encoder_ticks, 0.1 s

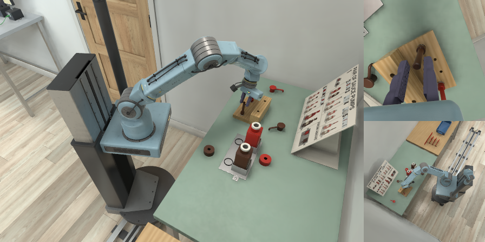R joints 0 48 36 88 -56 83 -27, 560 175 105, -18 -20 -96, -76 65 1, 24. Torso joints 569. Base. Camera 434 -776 925, -14 68 -72, 99 15 -4
2045,2591,2454,3048,1406,2994,1736,24,569,0,0,2048

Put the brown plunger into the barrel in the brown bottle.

2049,2599,2451,3053,1405,2977,1744,24,569,0,0,2048
